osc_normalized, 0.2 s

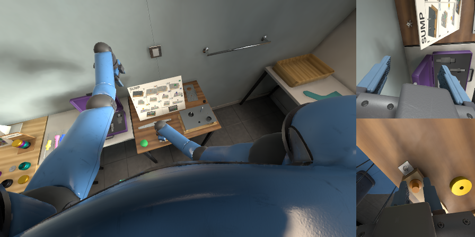R 418 24 38, 0 0 -100, 94 -34 0, 29. L 774 217 361, 20 0 -98, -95 23 -19, 90. Base. Camera 93 -14 951, 45 -10 -89, -22 -98 0

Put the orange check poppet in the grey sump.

[0.000, 0.000, 0.000, 0.000, 0.000, 0.000, 1.00, 0.001, -0.003, 0.000, 0.000, 0.000, 0.000, -0.18, 0.000, 0.000, 0.000]
